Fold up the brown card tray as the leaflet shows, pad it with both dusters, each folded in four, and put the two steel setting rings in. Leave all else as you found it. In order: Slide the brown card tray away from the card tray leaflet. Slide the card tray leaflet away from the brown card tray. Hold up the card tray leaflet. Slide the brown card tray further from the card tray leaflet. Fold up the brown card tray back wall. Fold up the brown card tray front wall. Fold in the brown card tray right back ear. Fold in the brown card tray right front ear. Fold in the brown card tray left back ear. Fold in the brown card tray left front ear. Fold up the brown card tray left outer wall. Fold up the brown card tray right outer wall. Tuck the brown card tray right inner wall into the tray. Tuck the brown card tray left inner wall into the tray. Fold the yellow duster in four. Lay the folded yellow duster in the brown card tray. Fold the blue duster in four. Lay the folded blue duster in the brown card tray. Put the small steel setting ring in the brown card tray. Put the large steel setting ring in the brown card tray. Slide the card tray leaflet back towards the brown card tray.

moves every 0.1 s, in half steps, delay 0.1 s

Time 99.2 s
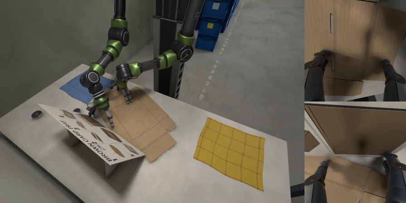C549 R425667357479595476413493548126t500425646i512575647m488574647e448597458 L449671408497600497440501580127t500575646i512427647m488425647e539605428

hold
L492506496500500500500i500508502
Li500503500m500518504
Ri500496501 Lt500495501i500501500m500515504
Li500498499m500514503
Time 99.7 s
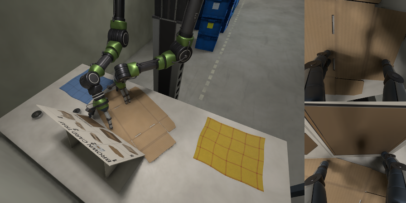C549 R424667356478595477414492551126t500425646i512570648m488574647e448598459 L448671407498600496439502580125t500575646i512434649m488433649e539605428

Ri500498501 Li500496499m500512503
Ri500499501 Lt500497501i500493498m500510503
Ri500500501 L506512505t500498500i500494498m500508502
R497502499i500501500 L506514505t500499500m500507502
R497504497499496498500i500502499 Lm500506501
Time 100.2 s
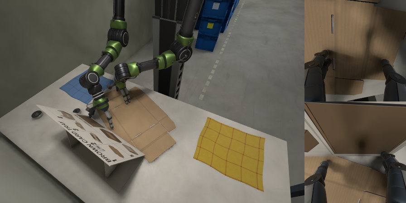C549 R425667357479595476413493549126t500425646i512570649m488574647e448598459 L448671407498600496440502580126t500573646i512427647m488433649e539605428

R494504495i500503499 L505516503t500500501m500504502
Ri500503499 Lm500503501
R494504495i500503499 Lt500501500m500502501
Ri500504498 Lm500501500
R494504495i500505498 Lm500499500
Ri500505498 Lt500502499
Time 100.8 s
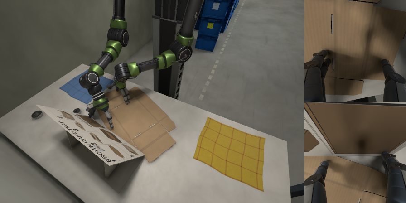C549 R425667356479595477413493549126t500425646i512571648m488574647e448597458 L448671407498600496440502580127t500573646i512426647m488432649e538605428

Ri500506498 Lm500497499
Lm500497499
Ri500506498 Lt500503499m500496499
Ri500504498 Lm500495498
Lm500495498
Lt500503499m500495498
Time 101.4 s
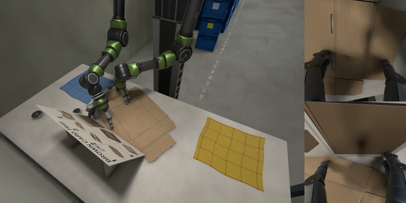C549 R425667356479595477413493549126t500425646i512575646m488574647e448597458 L448671407497600496440501580127t500574646i512426647m488428647e539605428

hold
Ri500502499 Lm500496499
Lm500497499
Ri500501500 Lt500502499
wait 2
Ri500501500
Ri500499500 Lt500502499
Lm500499500
hold
Lt500501499
Ri500499501
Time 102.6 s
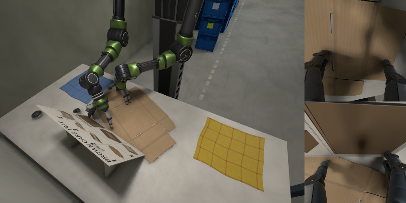C549 R424667356479595477413493549126t500425646i512575646m488574647e448597458 L448671407497600497440501580127t500576645i512426646m488425646e539605428

Lm500500499
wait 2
Lm500501500
Ri500498501 Lt500500501m500501501
hold
Lt500499501
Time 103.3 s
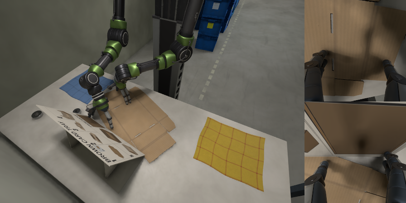C549 R424667356479595477413493549126t500425646i512575646m488574647e448597458 L448671407497600497440501580127t500576645i512426646m488425646e539605428

Lm500501501
Ri500497501 Lm500502501
Li500500501
Lm500502501
Lt500499500
hold
Lm500503502
Ri500497501
hold
Li500501499m500503501
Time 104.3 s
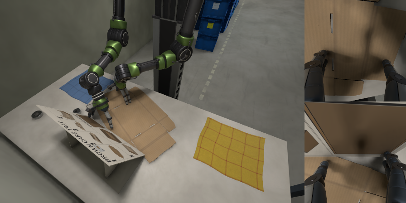C549 R424667356479595477413493549126t500425646i512575646m488574647e448597458 L448671407497600497440501580127t500575645i512426647m488425647e539605428

hold
Ri500496502 Lm500503501
hold
Lm500504501
Lt500498501
hold
Li500501501
hold
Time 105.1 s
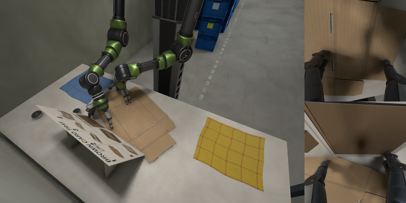C549 R424667356479595477413493549126t500425646i512574647m488574647e448597458 L448671407497600497440501580127t500575645i512426646m488425646e539605428

hold
Lm500505502
Ri500495502
hold
hold
Lt500497501
hold
Lm500506502
Lt500497502
hold
Lm500506503
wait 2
Ri500494502
hold
Lm500506502
Lt500497501
hold
Lm500507502
hold
Lt500497501
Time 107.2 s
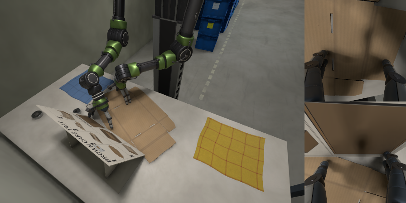C549 R424667356479595477413493549126t500425646i512574647m488574647e448597458 L448671407497600497440501580127t500575645i512426647m488426646e539605428

Li500501501
hold
Lm500507503
hold
hold
hold
hold
hold
Li500502500
hold
Lm500508503
Li500501500
Ri500494502
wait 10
Lt500496502
Li500501501
hold
Ri500493502 Li500501501
hold
hold
Ri500493503 Lm500509503
hold
hold
Lt500496501
hold
hold
hold
R500496500499496496500 L505506503
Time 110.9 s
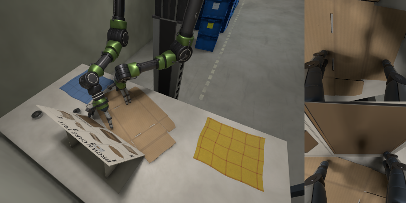C549 R424667356479595477413493549126t500425646i512574647m488574647e448597458 L448671407497600497440501580127t500575645i512426647m488426647e539605428

R504490505501496496500 L505500503i500501500
R507482510500496494500 L505492503
R511476515502498493500i500495502 L505484503
R513472521501498491500i500502499 L505478503m500505502
R513472521502500493500i500505498 L503474503t500500501i500499500
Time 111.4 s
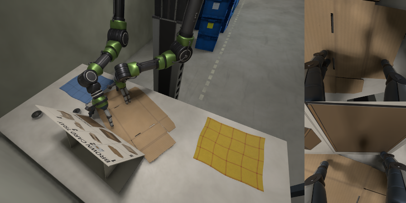C549 R426664358483596477412496548126t500425646i512568649m488574647e448599460 L448669407497600497440501580125t500572646i512427647m488433649e540605428

R510476518502500493500i500506498 L503476503t500503499m500495498
R509482514 L501480502m500493498
R506488511501500496500 L500488500m500494498
R504494505 L500494500
hold
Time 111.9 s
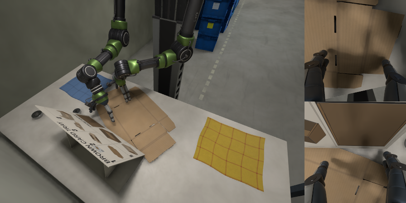C549 R427660361486597478412499548126t500425646i512574647m488574647e448599463 L448665407497600497440501580127t500575646i512426647m488427647e540605428

Lm500499499
hold
hold
hold
L503498501
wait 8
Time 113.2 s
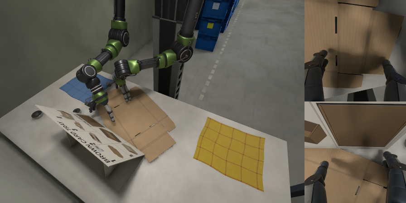C549 R427660361487597478412499548126t500425646i512574647m488574647e448599463 L448665407497600497440501580127t500575645i512426647m488426646e540605428

hold
hold
hold
hold
hold
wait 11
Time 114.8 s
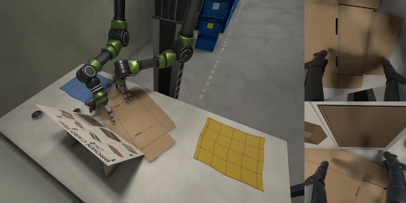C549 R427660361487597478412499548126t500425646i512574647m488574647e448599463 L448665407497600497440501580127t500575645i512426647m488426646e540605428

hold
hold
hold
hold
hold
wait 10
